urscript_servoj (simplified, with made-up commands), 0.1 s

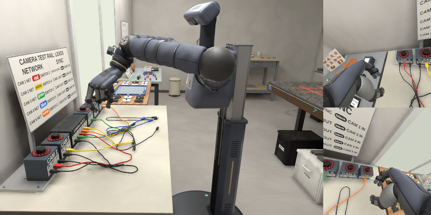R joints 134 71 -119 119 -107 86 -98, 496 -359 297, 4 6 -100, 82 -58 0, 33, tips 15 23 124, 24 71 125, 7 71 125, -10 40 66, -21 39 60. L joints 136 70 -121 119 -107 85 -98, 499 360 298, 4 -6 -100, -82 -58 0, 34, tips 15 -23 124, 24 -71 125, 7 -72 125, -10 -40 66, -22 -39 60. Torso joints 676. Base. Camera 369 1136 544, -9 -95 -31, -100 9 1
right: servoj([2.3402, 1.2332, -2.0690, 2.0837, -1.8757, 1.4975, -1.7089])
right: rq_move(166)
right: set_thumb([0.015, 0.023, 0.124])
right: set_index([0.024, 0.071, 0.125])
right: set_middle([0.007, 0.071, 0.125])
right: set_ring([-0.010, 0.040, 0.066])
right: set_little([-0.021, 0.039, 0.060])
left: servoj([2.3689, 1.2239, -2.1073, 2.0697, -1.8671, 1.4790, -1.7105])
left: rq_move(165)
left: set_thumb([0.015, -0.023, 0.124])
left: set_index([0.024, -0.071, 0.125])
left: set_middle([0.007, -0.072, 0.125])
left: set_ring([-0.010, -0.040, 0.066])
left: set_little([-0.022, -0.039, 0.060])
set_torso([0.676])
set_base([0.000, 0.000, 0.0000])

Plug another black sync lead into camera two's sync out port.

right: servoj([2.3389, 1.2274, -2.0686, 2.0828, -1.8753, 1.4983, -1.7050])
right: set_thumb([0.015, 0.022, 0.124])
right: set_index([0.023, 0.071, 0.125])
right: set_little([-0.021, 0.039, 0.059])
left: servoj([2.3701, 1.2306, -2.1074, 2.0706, -1.8686, 1.4784, -1.7149])
left: rq_move(166)
left: set_little([-0.021, -0.039, 0.060])
set_base([0.000, 0.000, -0.0166])
